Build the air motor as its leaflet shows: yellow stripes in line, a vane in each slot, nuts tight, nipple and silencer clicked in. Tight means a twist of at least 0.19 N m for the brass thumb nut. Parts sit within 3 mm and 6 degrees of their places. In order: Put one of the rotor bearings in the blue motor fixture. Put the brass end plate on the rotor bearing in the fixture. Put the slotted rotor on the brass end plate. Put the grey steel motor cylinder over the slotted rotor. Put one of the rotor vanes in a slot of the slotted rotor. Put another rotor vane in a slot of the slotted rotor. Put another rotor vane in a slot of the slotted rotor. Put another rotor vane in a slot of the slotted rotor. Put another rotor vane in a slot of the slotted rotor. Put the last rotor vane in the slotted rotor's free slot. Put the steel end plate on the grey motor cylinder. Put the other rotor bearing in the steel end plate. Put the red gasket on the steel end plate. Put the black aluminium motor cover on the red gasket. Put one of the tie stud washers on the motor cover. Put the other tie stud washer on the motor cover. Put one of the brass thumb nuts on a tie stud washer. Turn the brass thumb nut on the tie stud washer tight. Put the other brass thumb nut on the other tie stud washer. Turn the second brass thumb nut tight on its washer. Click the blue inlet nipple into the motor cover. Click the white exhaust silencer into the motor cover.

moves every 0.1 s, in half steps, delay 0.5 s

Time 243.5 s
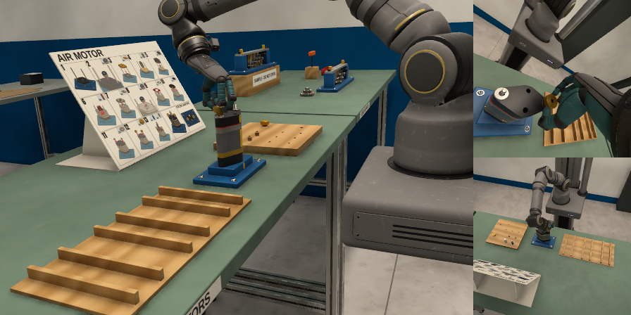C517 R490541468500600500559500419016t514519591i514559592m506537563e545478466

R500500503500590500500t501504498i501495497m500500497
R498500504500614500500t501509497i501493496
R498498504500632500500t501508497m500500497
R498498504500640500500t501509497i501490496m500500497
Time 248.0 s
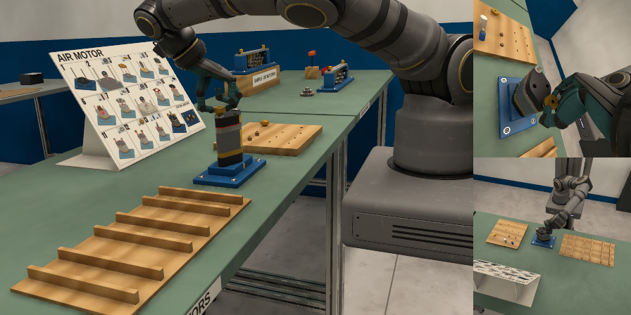C517 R491541469500600500590500543014t514520591i514556591m506538553e530486404

R498498501503354500500m500499507
R498500501501354502500m500500505
R497502500500358500500m500500503
R499506498500374500500m500500502e586448635
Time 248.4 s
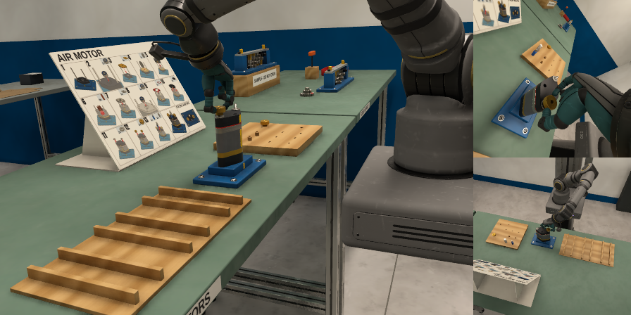C517 R491541469500600499535501594020t513516590i514560592m506538553e547473397

R500512500499394498500
R501512502499410498500
R500508503502414499500m500500501
R501506504502414499500
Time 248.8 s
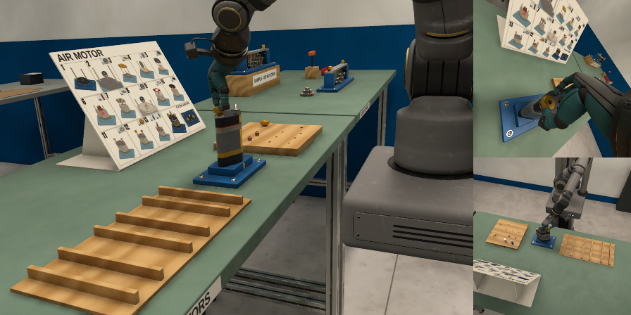C517 R490539470500600500456500590018t513518590i514561592m506537560e567458412

R498500504501412502500
R495498504500404503500
R494498502500388503500
R494498502500372503500
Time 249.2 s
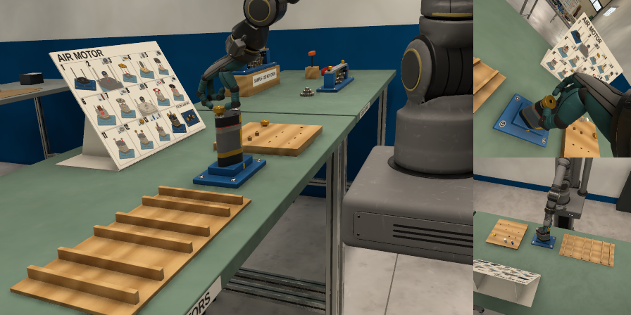C517 R490540469500600499413501549018t513518590i514561592m506536562e574454428

R497498502500362503500
R498498501500356503500e455544614
R501500502498356501500
R501500502498356501500
